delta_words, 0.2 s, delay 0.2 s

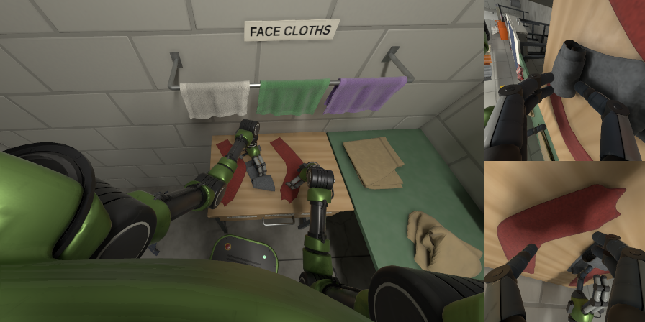R 258 766 349, -27 94 21, -61 0 -79, 84, tips 0 -51 146, 12 50 147, -12 50 147. L 94 782 384, 34 56 -75, -23 83 51, 31, tips 0 25 146, 12 -24 146, -12 -24 146. Base. Head 14 60. Camera 1637, 0 87 50, 100 0 0

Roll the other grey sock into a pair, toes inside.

R right 0 open 1t500500500i500500500m500500500 L right 8 up 15 near 19 tipaway 5 cw 5 tipleft 2 open 9t500504500i500496500m500496500 B500500500
